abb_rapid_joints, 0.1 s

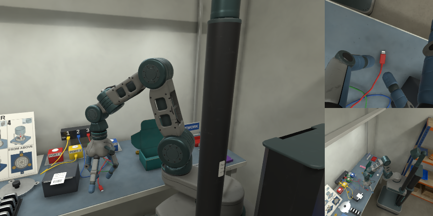R joints -29 -15 9 122 -8 51 -12, 403 314 64, -9 3 -100, 46 89 -1, 27, tips 0 -23 157, 115 0 146, 0 23 157, -124 0 138. Torso joints 570. Base. Camera -309 400 543, 86 -44 -27, -45 -89 0
MoveAbsJ [-28.9,-14.8,8.9,122.0,-7.9,51.4,-12.5], vmax, fine, tool0;
g_MoveTo 27.3;
Set_thumb [0.0,-23.2,157.4];
Set_index [114.9,0.0,146.0];
Set_middle [0.0,23.1,157.4];
Set_ring [-124.1,0.0,138.0];
Set_torso [569.6];
Set_base [0.0,0.0,0.0];

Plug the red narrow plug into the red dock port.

MoveAbsJ [-27.2,-17.6,12.7,117.9,-8.8,53.9,-25.5], vmax, fine, tool0;
g_MoveTo 27.5;
Set_index [120.9,0.0,141.0];
Set_middle [0.0,23.3,157.3];
Set_ring [-124.0,0.0,138.2];
